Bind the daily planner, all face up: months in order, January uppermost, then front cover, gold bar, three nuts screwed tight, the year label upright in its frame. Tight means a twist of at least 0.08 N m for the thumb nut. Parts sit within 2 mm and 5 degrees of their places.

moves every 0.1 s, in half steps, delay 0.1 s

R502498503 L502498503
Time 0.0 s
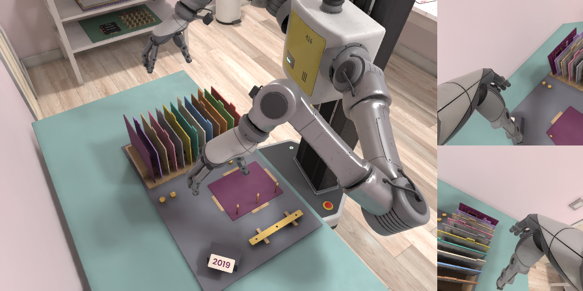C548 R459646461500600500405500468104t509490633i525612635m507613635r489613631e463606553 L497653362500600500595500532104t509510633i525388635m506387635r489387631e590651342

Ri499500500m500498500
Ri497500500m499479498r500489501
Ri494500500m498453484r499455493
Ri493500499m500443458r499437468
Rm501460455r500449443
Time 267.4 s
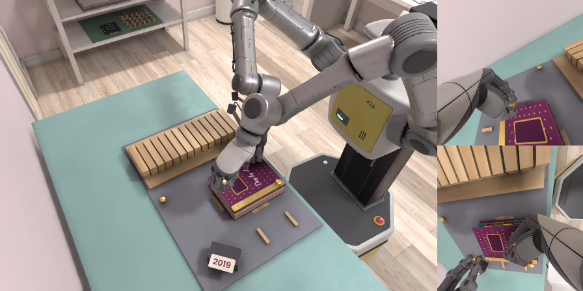C548 R518692403479518404504598517000t517539634i517563635m507547580r489543571e521616519 L503688383499600501558500581009t516464634i526440635m506439635r489453560e597593403

L548504498500410497500t500489497e466534456
L548504498500410497500t500489497e462542451
L548504498499412496500t500488497e461544459
L548504498501412494500t499488497e462536488
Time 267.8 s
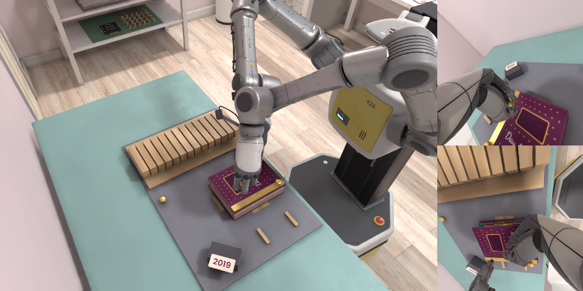C548 R518692403479518404505598517000t517539634i517563635m506547580r489543571e521615518 L513688382498600500496500600009t516464634i526440635m506439635r489453560e593598394

Rm500502503 L547504501502412496500t499488497
L543506501502420496500t499488496
L533512501501436494500t499488496
L523514501502458496500t499488496
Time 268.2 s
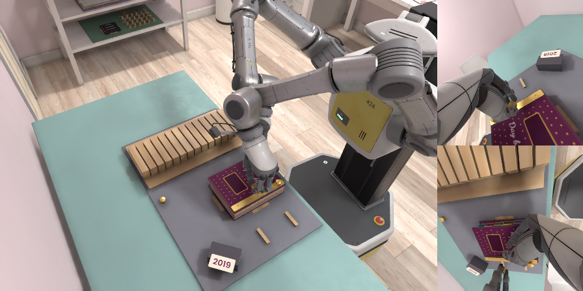C548 R518692403479518404505598517000t517539634i517563635m507547580r489543571e521615519 L523689381498600500438499578009t516464634i526440635m506439635r489453560e589602394

L511514502500480497500t499489497
L504510502500494497500t499489497
L501506502t499489497
Rm499503503 Lt499488497
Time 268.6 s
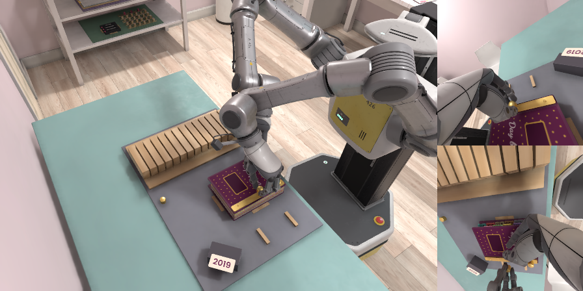C548 R518692403479518404505598517000t517539634i517563635m507547580r489543571e521615519 L526692381500600500424500565009t516464634i526440635m506439635r489453560e586604394

Lt499488497
Lt499488496
Rm500503503 Lt499488496
Lt499488496
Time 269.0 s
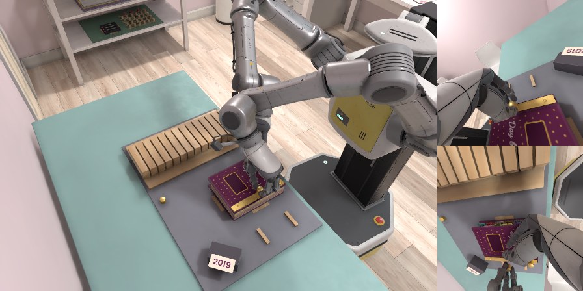C548 R518692403479518404505598517000t517539634i517563635m506547580r489543571e521615519 L526692381500600500424500565009t516464634i526440635m506439635r489453560e586605394

Lt499489497
Lt498489497
Lt498489497
L502502499t498488497
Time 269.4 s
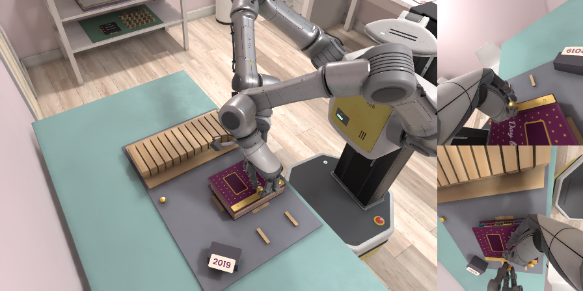C548 R518692403479518404505598517000t517539634i517563635m507547580r489543571e521615519 L526692381500600500424500565009t516464634i526440635m506439635r489453560e586605394

L500506500t498488497
L499510498t498488496
L499510498t498488496
L502508499t498488496
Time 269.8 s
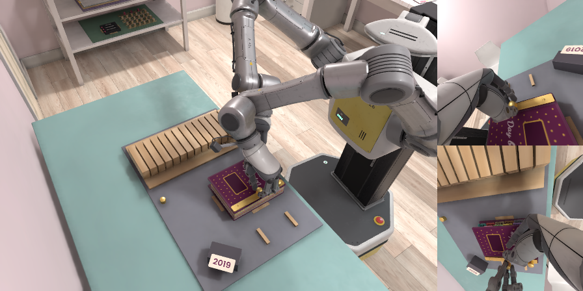C548 R518692403479518404505598517000t517539634i517563635m507547580r489543571e521615519 L526694381500600500424500565009t516464634i526440635m506439635r489453560e585605394

L502508499t498489497
L502508499t498489497
L503506500t498488497
L503504500t498488497
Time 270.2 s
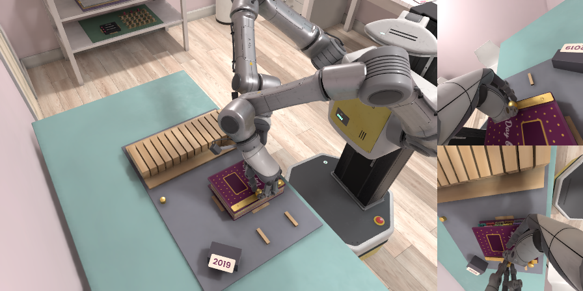C548 R518692403479518404505598517000t517539634i517563635m507547580r489543571e521615519 L526696381500600500424500565009t516464634i526440635m506439635r489453560e585606393

L500504500t498488497
Lt498489496
Lt498489496
Lt497489496
Lt497489497
Lt497489497
Rm500503503 Lt497489497
Lt497489497
Lt497489497
Lt497489497
L503500500501512502500t497489497
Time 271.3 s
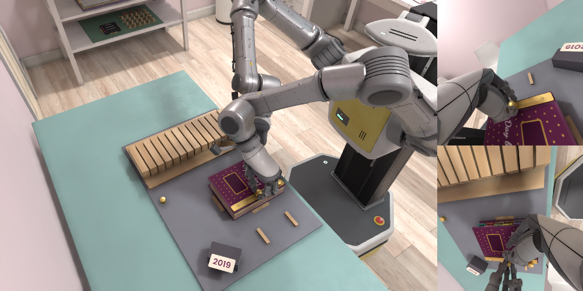C548 R518692403479518404504598518000t517539634i517563635m507547580r489543571e521616519 L526696381500600500424500565009t516464634i526440635m506439635r489453560e584606393

L503500500501534502500t497489497
L500502500500562500500t497489497e525478494
L500500500500592500500t497489497m500506498
L501500502500610500500t497489497
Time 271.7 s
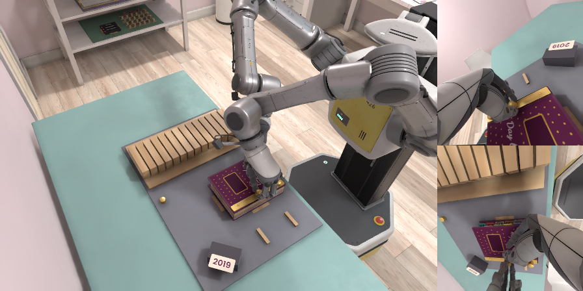C548 R518692403479518404504598518000t517539634i517563635m507547580r489543571e521615519 L526696381500600500442500581008t516464634i526440635m506440635r489453560e588603392

L501500502501616502500t497489497
L502500503501616502500t497488497e571494400
L503502505501616502500t497488496e573524364
L502502503502614503500t496489496
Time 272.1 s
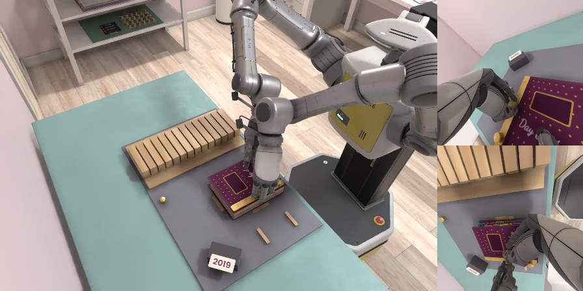C548 R518692404479518404504598517000t517539634i517563635m507547580r489543571e521616519 L525696381501600500520500598008t516464634i526440635m507439636r489453560e602598379

L502500503504614502500t496490496m500506497
L503500505503610500500t496490497
Rm499503503 L503502505503606500500t496490497
L503500505504600502500t496490497e556554423
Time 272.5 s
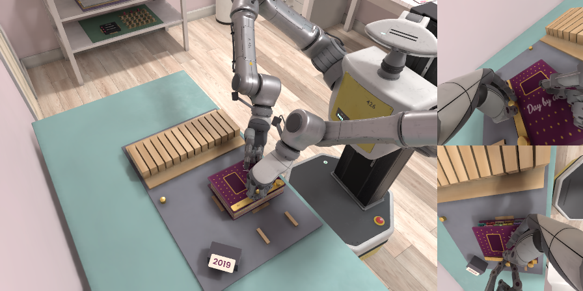C548 R518692403479518404504598518000t517539634i517563635m507547580r489543571e521616519 L526696381501600499586499551008t516463634i526439635m507438636r489453560e617606354

L505500504504594502500t496490497e543546443
L504500502503586500500t496491497
L502500503501580502500t496491497e508538467
L502500503501578502500t495491497
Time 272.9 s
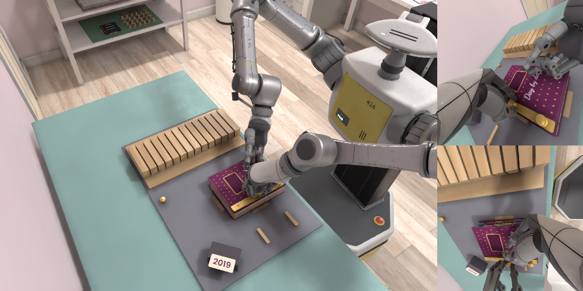C548 R518692403479519404505598518000t517539634i517563635m506547580r489543571e521616519 L526696381501600499599499485008t516463634i526439635m507438636r489453560e626614343

L503500500502578499500t496490497
L504500502500582497500t496490497
L504500502503590498500t496490497
L504500502503598498500t496490497
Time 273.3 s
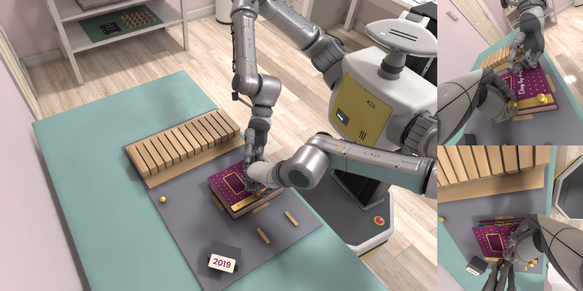C548 R518692403479518404505598518000t517539634i517563635m506547580r489543571e521615519 L526696381500600499574499433009t516464634i526440635m507438635r489453560e624627334

Rm500503502 L506500501502604499500t496490497e418566502
L504500502499608498500t496490497
L504500502499612498500t496490497e396544537
Rm500502503 L504500499500604497500t496489497
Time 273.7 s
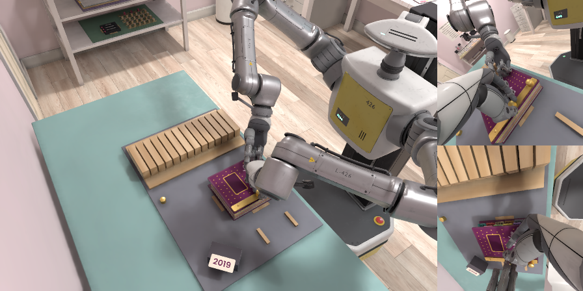C548 R518692403479518404505598518000t517539634i517563635m507547580r489543571e521615519 L526696381499600500509500400009t516464634i526440635m507439635r489453560e609641333

L502500499499588498500t496488496i499503499e419524545
L502500499498558497500t496488496m500506497
L503500500496526498500t496488496
Lt496488496
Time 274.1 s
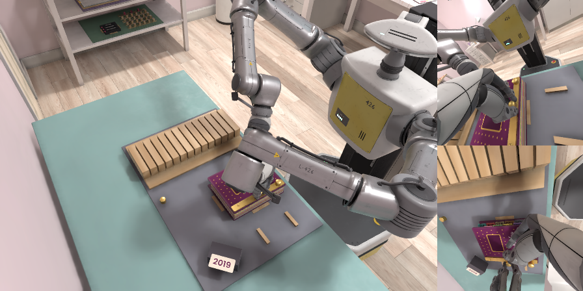C548 R518692403479518404504598518000t517539634i517563635m507547580r489543571e522615519 L526696381500600502448501415009t516465634i525441635m507440635r489453560e593647341

Lt496487496m500505498
Lt496487496
L503498498497500500500t496487496
Lt496487496
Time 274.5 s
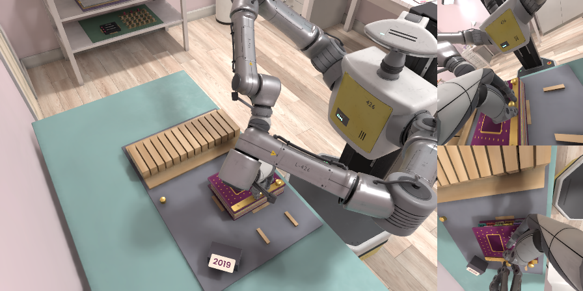C548 R518692403479518404504598518000t517539634i517563635m507547580r489543571e522615519 L526696381500600501445501416009t516465634i525441634m507440635r489453560e592647342

L503500500497496500500t498494499i500501500m500503499
L503500500497492500500t500501500i500501500m500501500
L503498500498480501500i500499500m500499500
L501498502498460501500
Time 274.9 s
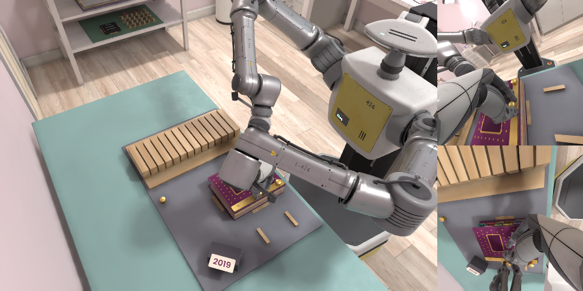C548 R518692403479518404504598518000t517539634i517563635m507547580r489543571e522615519 L526696381500600501446501416010t516467635i525441635m507440635r489453560e593647342

L500500500497434500500t500499500i500498500m500498500e547482474
L500500500497408500500t500500499i500498500
L500498500498392501500t500503499i500494500m500495500e594460463
L500496500500388503500t499505499i500491500m500490499r500502505
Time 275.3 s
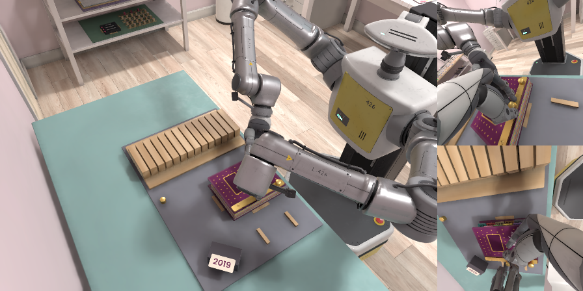C548 R518692403479518404504598518000t517539634i517563635m507547580r489543571e521615519 L526697382501600500488500401014t515469635i525439635m507438635r489453560e603644336

L500496500500392503500i500492501m500492500e587444487
L497498500500398503500t500501500r500501506
Rm500503503 L497496500501406504500t500498501i500498501r500501506e557426518
L498496501501414504500i500499500
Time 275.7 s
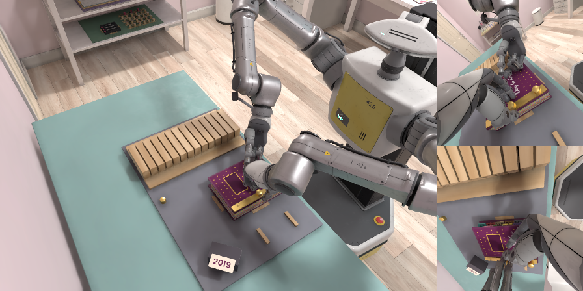C548 R518692403479518404504598518000t517539634i517563635m507547580r489543571e521616519 L526696381502600499561498421028t515473634i525430635m507429635r489455566e620632333

L500496500500418503500t500498500r500501503
Rm499503503 L501498502500422503500i500499500
L502496503498422504500
L501496502498418504500e488470528
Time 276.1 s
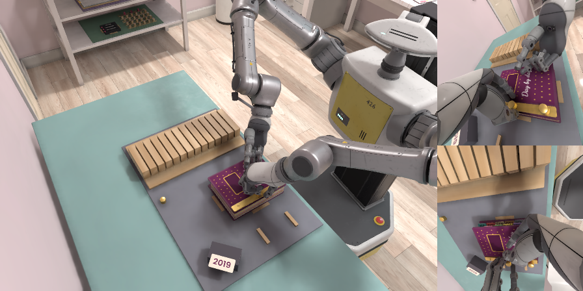C548 R518692403479518404504598518000t517539634i517563635m507547580r489543571e521615519 L526696381502600500595498470026t515470634i525429635m507429635r489456571e626616341

L498498501500412503500
L498498501500406503500e457474543
L500498503500398503500
L501496502498392501500e427456584
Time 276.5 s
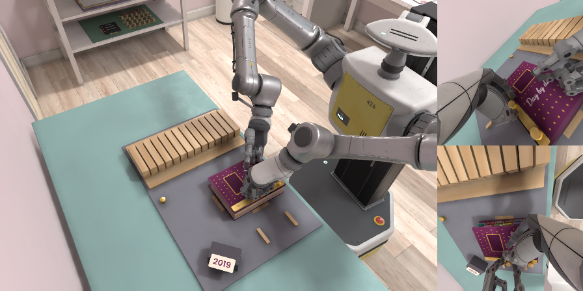C548 R518692403479518404504598518000t517539634i517563635m506547580r489543571e521615519 L526696381501600501595499533026t515470634i525428636m507429635r489456571e621611347

L500496500497388500500
L500498500496386501500e415468608
L500498500496384501500
L502496499497384500500
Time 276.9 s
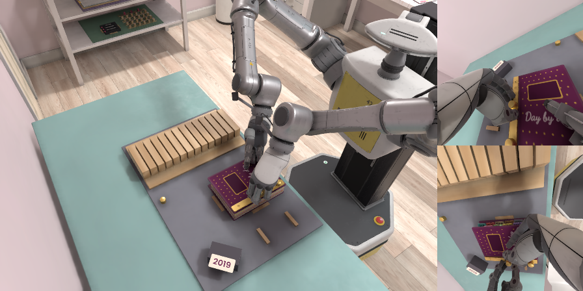C548 R518692403479518404505598518000t517539634i517563635m506547580r489543571e521615518 L526696381500600502541499591026t515470634i525428636m507429635r489456571e606603365

L503496500497384500500e422510583
Rm500502503 L503498500497386500500
L501498502496396498500
L502498499499412498500
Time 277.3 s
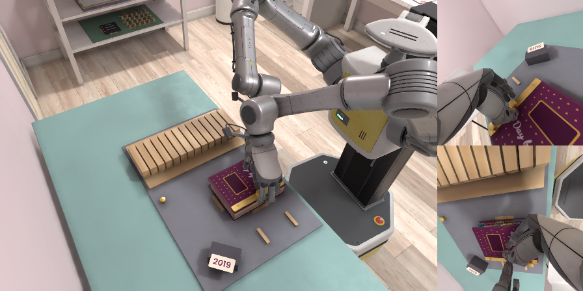C548 R518692403479518404505598517000t517539634i517563635m506547580r489543571e521615518 L526696381499600501460499591026t515470634i525428636m507429635r489456571e592604381

L500498497497440500500
L499496496497472500500
L500498497
hold
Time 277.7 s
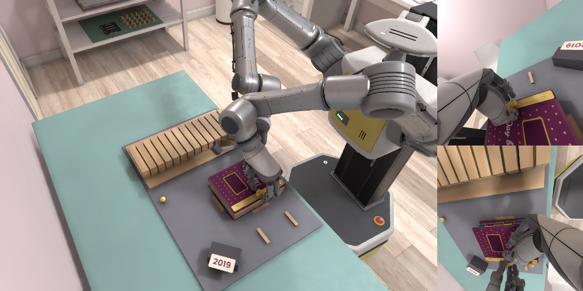C548 R518692403479518404505598518000t517539634i517563635m507547581r489543571e521615519 L526696381500600500424500565026t515470634i525428636m507429635r489456571e585609385

hold
Rm500503502
hold
L500498497
L499498496
L500498497
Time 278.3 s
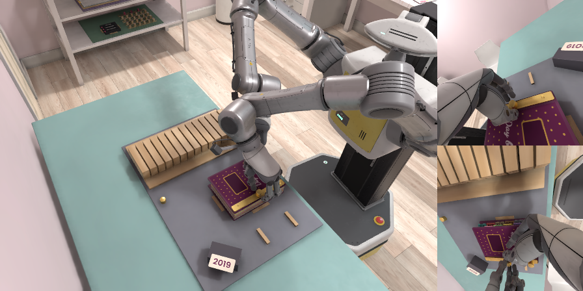C548 R518692403479518404504598517000t517539634i517563635m507547580r489543571e521615519 L526696381500600500424500565026t515470634i525428636m507429635r489456571e585609385

hold
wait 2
Rm499503503 Lt500497500i500504500m500504500
Lt501496500i500506500m500505500
Lt501496500i500506500m500505500
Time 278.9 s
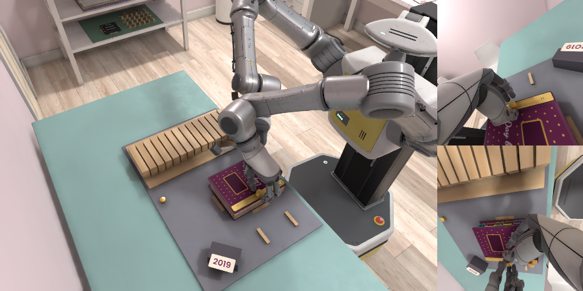C548 R518692403479518404504598517000t517539634i517563635m507547580r489543571e521615519 L526696381500600500424500565024t515470634i525429636m507430635r489456571e585609385

Lt501496500i500506500m500505500
Li500506500m500505500
Lt500501500i500506500m500505500
Li500506500
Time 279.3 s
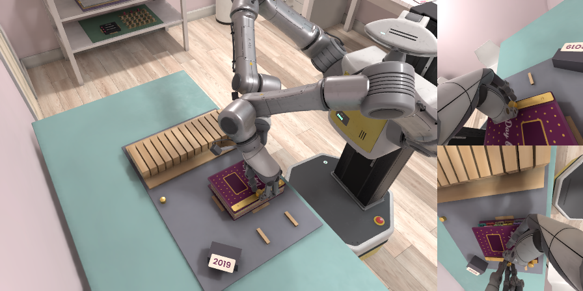C548 R518692403479518404505598517000t517539634i517563635m506547580r489543571e521615518 L526696381500600500424500565013t516466634i525437636m507436636r489456571e585609385

Lt500497499i500502499m499502499
Lt501492498i499503498m499503498r500500499
Lt501489497i499504497m499505497r500500497
L501498502500512500500t500492498i499504498m500503498e503496505
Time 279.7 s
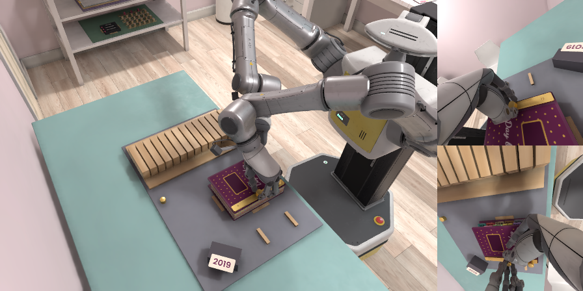C548 R518692403479518404505598518000t517539634i517563635m506547580r489543571e521615519 L526696381500600500424500565011t516466634i526440636m507438635r489456571e585609385

L501498502500534500500t500493499r500500497
L502498499500564500500t500494499i499505499m500503499r500500497
L502498499501592502500t500493499r500500497
Rm500502504 L502498499501608502500t500492497m500504498r500499497
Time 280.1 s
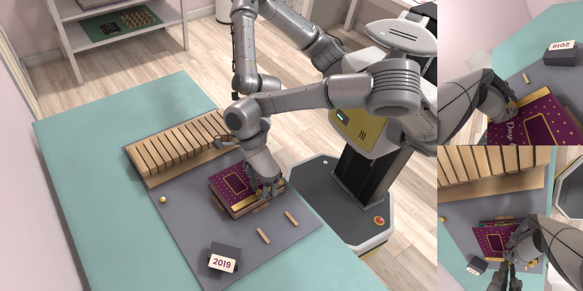C548 R518692403479518404505598517000t517539634i517563635m506547580r489543571e521615519 L526696381501600500442501582010t516465634i526440635m507438635r489456567e588607384

L500498500501614502500t500490497i499505498m500505498r500499497e567480440
L500498500501616502500t500489497r500499497
L501498502501616502500t500489497r500499497
Rm500503502 L500498500501616502500t500490497e578520400
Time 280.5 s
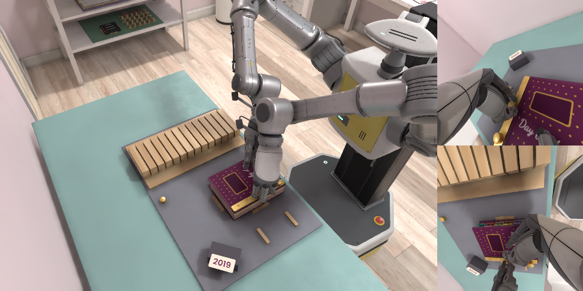C548 R518692403479518404504598517000t517539634i517563635m507546581r489543571e521616519 L526696381501600500520500598009t516465634i526441635m507439635r489455563e601602372

L501498502501614502500t500490497r500499499
L501498502502612503500t500489497m500504498r500499499e576542404
Rm500503502 L501498502504606502500t499490497
L501498502503600500500t499490497
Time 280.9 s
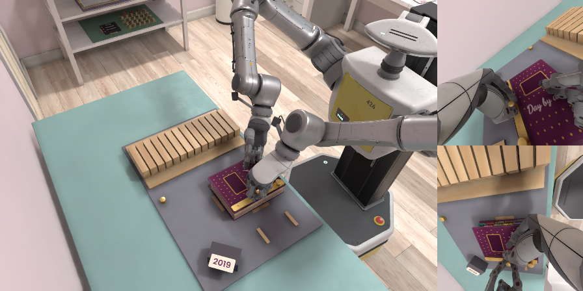C548 R518692403479518404504598518000t517539634i517563635m507547581r489543571e521615519 L525696381501600499586500551009t516465634i526441635m507439635r489454560e617608352

L501498502503592500500t499490497e538526463
L501498502504586502500t499490497
L500496503502580503500t499490497e506534471
L500498500501576502500t499490497
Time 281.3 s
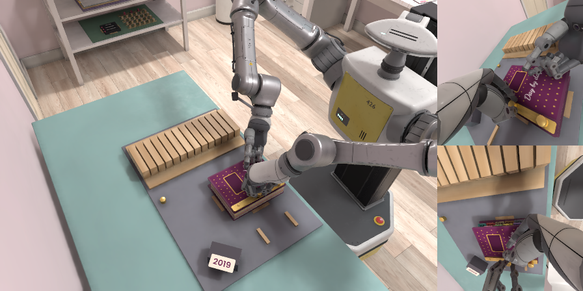C548 R518692403479518404504598518000t517539634i517563635m507547580r489543571e521615519 L526696381501600500599499484009t516464634i526441635m507439635r489454560e626613343

L501498502500578500500t499489497
L501498502499582498500t499489497
L501498502502590499500t499489497
Rm499503503 L501498502502598499500t499489497
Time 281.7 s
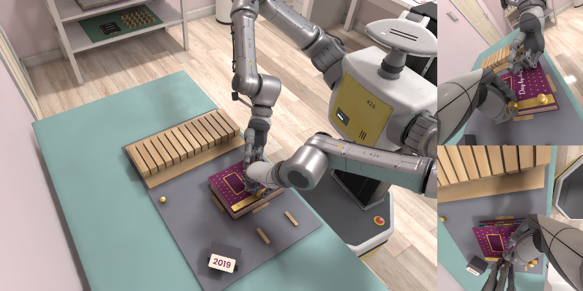C548 R518692403479518404504598518000t517539634i517563635m507547580r489543571e521615519 L526696381500600499574500433009t516465634i526441635m507439635r489454560e623627335

L501498502500604497500t499489497e415566504
L502498503500608497500t499489497
L502498503500614497500t498490497e395546538
L501498502499606496500t498489496
